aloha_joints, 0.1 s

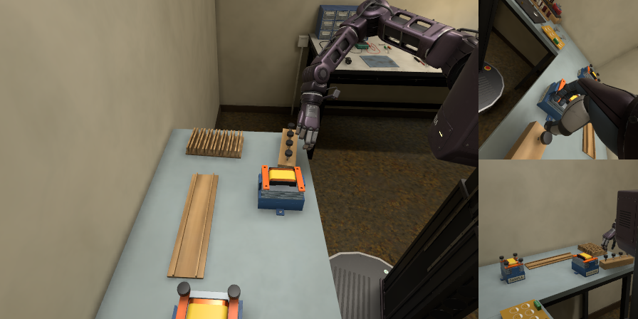R joints 102 43 -126 111 125 -33 -66, 414 -63 142, 10 4 -99, -24 97 1, 38, tips 13 14 104, 20 65 105, 5 65 105, -8 33 55, -18 33 50. Torso joints 749. Base. Camera 382 652 662, 25 -71 -66, -94 -34 1
[1.786, 0.748, -2.197, 1.937, 2.175, -0.568, -1.151, 0.48, 0.013, 0.014, 0.104, 0.020, 0.065, 0.105, 0.005, 0.065, 0.105, -0.008, 0.033, 0.055, -0.018, 0.033, 0.050, 0.749, 0.000, 0.000, 0.000]

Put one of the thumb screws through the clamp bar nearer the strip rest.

[1.792, 0.741, -2.212, 1.896, 2.061, -0.482, -0.812, 0.48, 0.013, 0.013, 0.104, 0.020, 0.065, 0.105, 0.005, 0.065, 0.106, -0.009, 0.034, 0.055, -0.017, 0.033, 0.049, 0.750, 0.000, 0.000, 0.000]
